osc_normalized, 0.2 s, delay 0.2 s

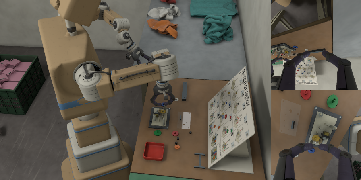R 376 -146 65, 0 0 -100, -97 22 0, 13, tips 0 -15 130, 0 15 131. L 409 113 108, 46 -46 -76, 71 71 0, 35, tips 0 26 146, 0 -25 147. Base. Camera -67 -1200 1196, 21 72 -66, 94 -33 -7

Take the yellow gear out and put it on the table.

[-0.003, 0.001, 0.002, 0.000, 0.000, 0.000, 0.79, 0.000, 0.000, 0.000, 0.000, 0.000, 0.000, 0.000, 0.000, 0.000, 0.000, 0.000, 0.000, 0.45, 0.000, 0.000, 0.000, 0.000, 0.000, 0.000, 0.000, 0.000, 0.000]
